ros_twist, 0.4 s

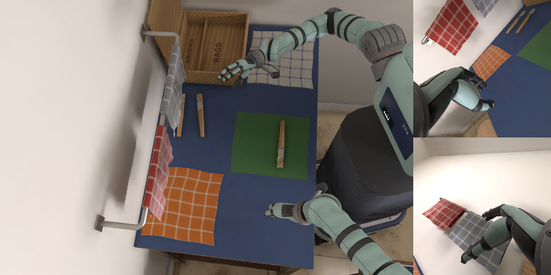R 522 -304 265, 82 40 -40, 39 12 91, 81, tips 13 -11 103, 18 89 104, 3 90 105. L 478 138 193, 0 0 -100, -93 37 0, 32, tips 13 -17 105, 18 -61 105, 3 -62 106. Base. Camera 645 332 1364, -1 -39 -92, -97 23 -9

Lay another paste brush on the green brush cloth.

right_twist: {linear: {x: -0.002, y: 0.073, z: -0.190}, angular: {x: -0.34, y: 1.04, z: 0.04}}
right_gripper: {position: 0.081}
right_thumb: {thumb_x: 0.000, thumb_y: 0.000, thumb_z: 0.000}
right_index: {index_x: 0.000, index_y: 0.000, index_z: 0.000}
right_middle: {middle_x: 0.000, middle_y: 0.000, middle_z: 0.000}
left_twist: {linear: {x: 0.001, y: 0.002, z: -0.001}, angular: {x: 0.00, y: 0.00, z: 0.00}}
left_gripper: {position: 0.032}
left_thumb: {thumb_x: 0.000, thumb_y: 0.000, thumb_z: 0.000}
left_index: {index_x: 0.000, index_y: 0.000, index_z: 0.000}
left_middle: {middle_x: 0.000, middle_y: 0.000, middle_z: 0.000}
cmd_vel: {linear: {x: 0.000, y: 0.000}, angular: {z: 0.000}}
